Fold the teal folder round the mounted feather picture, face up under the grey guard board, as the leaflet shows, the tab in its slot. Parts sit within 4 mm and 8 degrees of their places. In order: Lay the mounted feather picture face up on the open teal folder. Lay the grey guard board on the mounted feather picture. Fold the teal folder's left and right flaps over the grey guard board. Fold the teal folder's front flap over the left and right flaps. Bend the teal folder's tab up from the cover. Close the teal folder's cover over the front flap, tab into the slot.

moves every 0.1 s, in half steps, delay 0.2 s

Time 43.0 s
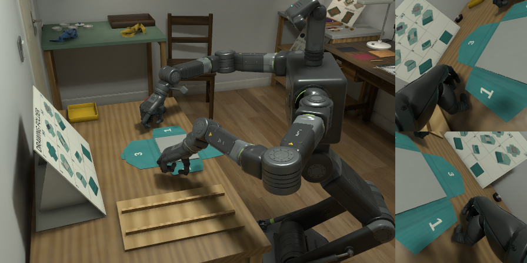C529 R458690595496600499432496426017t517525606i517569607m506544574r490540566l478539560e535643665 L484691515496600498598503479017t517476607i517430608m506456574r490460566l478461560e554634445

R502516498 L500514506
R504504492e496494494 L498504510
R505500488 L499500512
R506496490500500498500 L499496512
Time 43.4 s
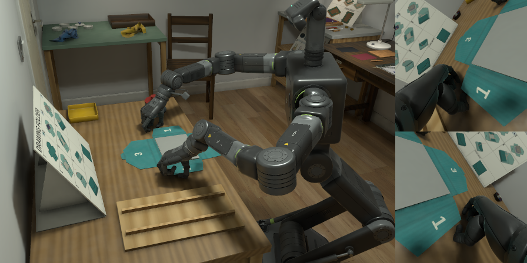C529 R458694595492600502433496426017t516525606i517569607m506544574r490540566l478539560e535644665 L483694516495600494598504479017t516476606i517430608m506456574r490460566l478461560e552636447

R504492496 L498492508502500500500
R504488498498500498500 L500488506
R504482498496500498500 L500482506504500500500
R504480496496500496500t502500500 L500480506506500500500t502499500
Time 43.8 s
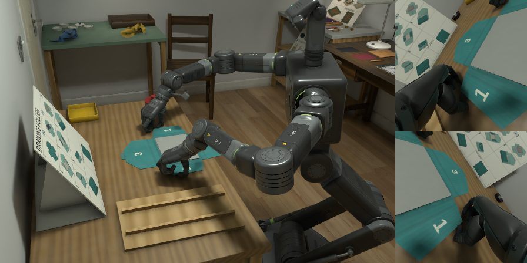C529 R459693593493600502433497426017t516524606i517569607m506544574r490540566l478539560e534643664 L483694517495600495598503479018t516476607i517430608m506456574r490460566l478461560e551636447

R504480496494500494500 L500480506508500498500t503499499
R504482494494500492500 L500480508510500498500
R504482494492500492500t503500500 L500480510512502499500e504486498
R506482492492498494500 L499480512512502501500e506490496
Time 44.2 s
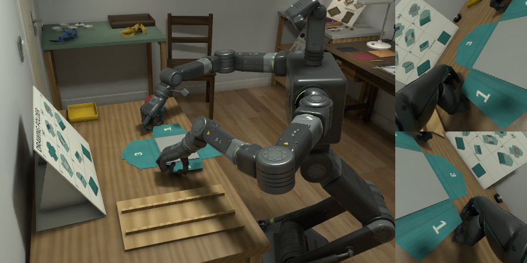C529 R459690593497600499432497426017t516524606i517569607m506544574r490540566l478539560e534642664 L483691518497600499598503479018t516476607i517430608m506456574r490460566l478461560e552635447

R506482490490498494500 L499480512512500501500
R507480488488500493500 L499480514512500499500t504498500
R507482486490500490500 L499480516514500499500
R507488488t504500500 L499484514t504498500
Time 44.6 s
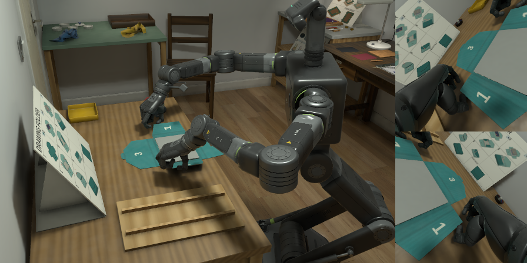C529 R460687591501600492433495426017t516524606i517569607m506544574r490540566l478539560e534642664 L482687519497600507598505479018t516476606i517430608m506456574r490460566l478461560e553634446

R504496496 L500494508504500500500
R497514518508502508500 L507512486488500501500
R492528536517502515500 L514528467476500501500t504498500
R494526534517502515500t502500501 L515524469478498501500
